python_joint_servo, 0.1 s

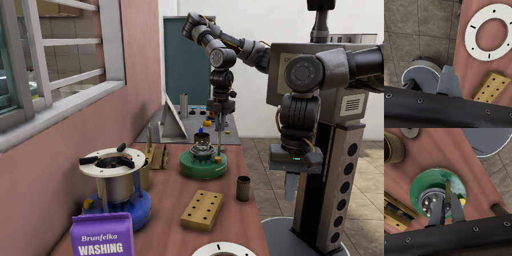R joints 116 18 -121 134 -58 4 165, 383 -154 178, 0 0 -100, -57 82 0, 12. L joints 113 48 -120 106 -73 11 20, 499 371 182, -1 0 -100, 81 -59 0, 0. Torso joints 660. Base. Camera 956 796 542, -40 -86 -31, -91 42 0
right.servo_j([2.033, 0.322, -2.106, 2.336, -1.005, 0.069, 2.885])
right.gripper.move(0.012)
left.servo_j([1.964, 0.839, -2.097, 1.857, -1.282, 0.191, 0.344])
left.gripper.move(0.000)
torso.move(0.660)
base.move(0.000, 0.000, 0.000)

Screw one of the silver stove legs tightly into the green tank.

right.servo_j([2.030, 0.329, -2.105, 2.333, -1.001, 0.073, 2.877])
right.gripper.move(0.027)
